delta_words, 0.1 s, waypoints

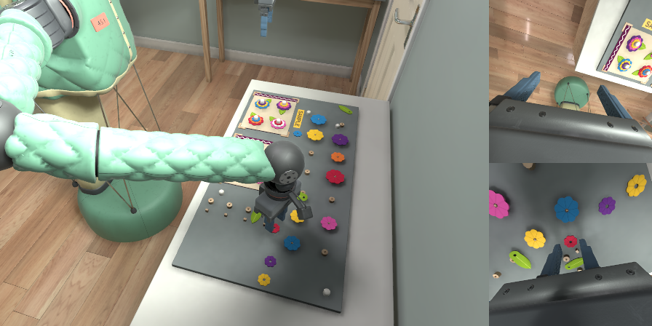R 78 694 468, 0 100 0, -68 0 -73, 34. L 81 531 1192, 0 100 0, -21 0 -98, 110. Camera 739, 0 72 69, 100 0 0

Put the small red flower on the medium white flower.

R right 0 cw 10 L right 0 tipaway 0
